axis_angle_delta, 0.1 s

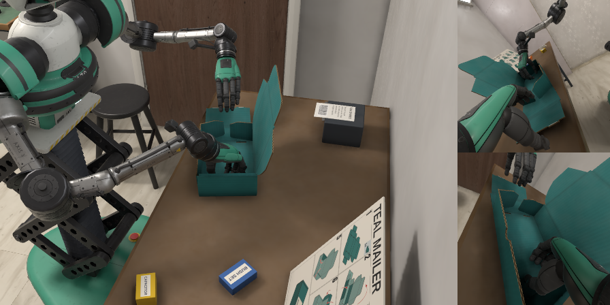R 522 -20 17, 0 -1 -100, 43 90 0, 29, tips 15 24 124, 21 68 125, 4 68 125, -12 70 122, -27 71 109. L 423 257 59, 10 -28 -96, -35 89 -30, 88, tips 15 5 124, 21 -98 125, 4 -98 125, -13 -99 122, -28 -99 105. Base. Camera 870 -901 861, -27 73 -63, 94 33 -2

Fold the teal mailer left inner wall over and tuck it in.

right position: -0.1 -0.2 -1.5; rotation: -0.48 0.86 0.19 0.4; gripper: 1.4; thumb: 0.1 0.5 -0.1; index: 0.0 -0.1 0.0; little: 0.0 0.0 0.0
left position: 0.4 -0.8 -2.0; rotation: -0.97 -0.25 0.00 1.0; gripper: 8.8; thumb: 0.0 0.0 0.0; index: 0.0 0.0 0.0; middle: 0.0 0.0 0.0; ring: 0.0 0.0 0.0; little: 0.0 0.0 0.0
base: 0.0 0.0 0.0
